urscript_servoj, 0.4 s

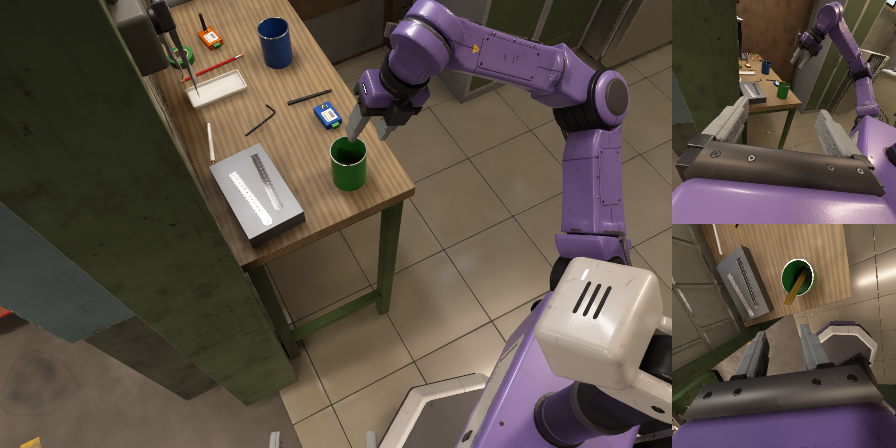R joints 139 53 82 92 73 123 42, 487 -240 245, 33 15 -93, -61 -72 -33, 45. L joints 152 108 92 142 122 66 -17, 281 195 292, 54 -83 -14, -84 -55 2, 94. Torso joints 498. Base. Camera 215 219 904, 29 -38 -88, -84 -54 -5
servoj([2.4281, 0.9165, 1.4325, 1.6023, 1.2657, 2.1549, 0.7312]) # right
rq_move(133) # right
servoj([2.6597, 1.8920, 1.6044, 2.4859, 2.1266, 1.1479, -0.2959]) # left
rq_move(0) # left
set_torso([0.498])
set_base([0.000, 0.000, 0.0000])

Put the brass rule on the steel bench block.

servoj([2.3384, 0.6625, 1.2144, 1.2453, 1.2108, 2.3582, 0.7425]) # right
servoj([2.6607, 1.8913, 1.6049, 2.4860, 2.1282, 1.1480, -0.2959]) # left
set_base([0.000, 0.000, 0.0005])
